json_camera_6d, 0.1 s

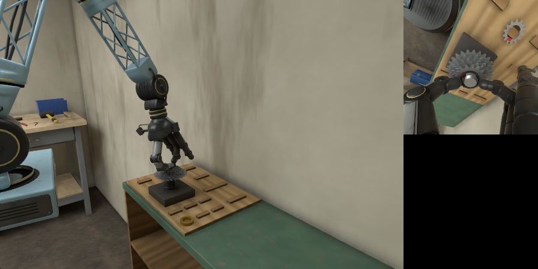R -110 110 990, 20 96 21, 41 -27 87, 34, tips 0 -31 158, 30 107 171, 0 26 159, -30 103 173. Camera 505, -2 -96 -28
{"arm": {"position": [-0.110, 0.110, 0.990], "rotation": [-0.891, 0.088, 0.445, 0.408, -0.271, 0.872], "gripper": 0.034, "thumb": [0.000, -0.031, 0.158], "index": [0.030, 0.107, 0.171], "middle": [0.000, 0.026, 0.159], "ring": [-0.030, 0.103, 0.173]}}

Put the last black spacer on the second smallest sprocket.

{"arm": {"position": [-0.108, 0.112, 0.989], "rotation": [-0.893, 0.076, 0.443, 0.408, -0.275, 0.870], "gripper": 0.020, "thumb": [0.000, -0.027, 0.156], "index": [0.030, 0.107, 0.171], "middle": [0.000, 0.021, 0.156], "ring": [-0.030, 0.109, 0.169]}}
